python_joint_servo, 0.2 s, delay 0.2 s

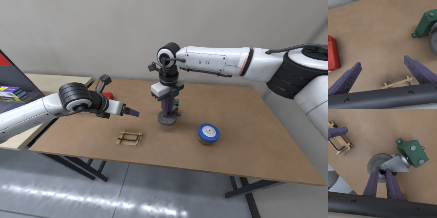R joints 97 10 -98 74 -82 86 -156, 508 -18 128, 0 0 -100, 63 -78 0, 20. L joints 60 55 -64 121 -129 74 47, 524 190 117, 55 -16 -82, -28 -96 0, 121. Torso joints 391. Base. Head 0 46. Camera 150 0 521, 69 0 -72, 0 -100 0
right.servo_j([1.688, 0.176, -1.709, 1.294, -1.425, 1.493, -2.718])
right.gripper.move(0.020)
left.servo_j([1.050, 0.955, -1.124, 2.114, -2.256, 1.294, 0.814])
left.gripper.move(0.121)
torso.move(0.391)
base.move(0.000, 0.000, 0.000)
head.move(-0.001, 0.804)

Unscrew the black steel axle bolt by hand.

right.servo_j([1.703, 0.175, -1.732, 1.296, -1.405, 1.476, -1.866])
right.gripper.move(0.018)
head.move(0.000, 0.804)
